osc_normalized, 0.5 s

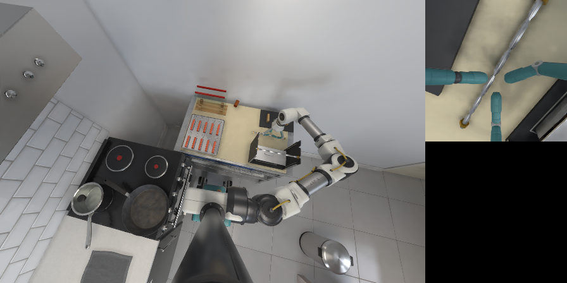R 546 -370 27, 0 0 -100, -100 9 0, 26, tips 0 -19 168, 17 9 167, -16 10 167. Camera 44 -3 1043, 36 6 -93, 14 -99 -1

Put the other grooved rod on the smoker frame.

[-0.007, 0.006, -0.099, -0.012, -0.001, 0.014, 0.71, 0.000, 0.000, 0.000, 0.000, 0.000, 0.000, 0.000, 0.000, 0.000]
